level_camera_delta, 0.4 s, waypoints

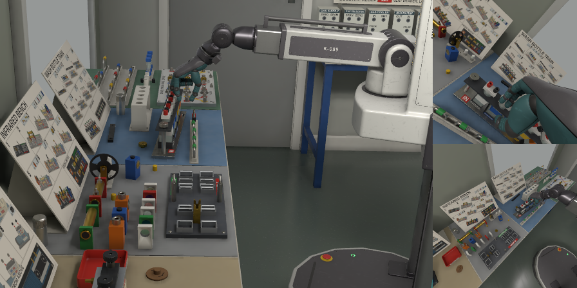R -76 682 2039, 0 100 1, -100 0 0, 24, tips 15 28 122, 23 68 123, 6 67 123, -8 31 78, -18 32 70. Base. Camera 849, 1 38 92, 100 -3 0

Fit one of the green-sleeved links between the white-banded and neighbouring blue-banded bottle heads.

R527538418499497500501t500500500i500500500m500501500r500500500l501500500 B500500500
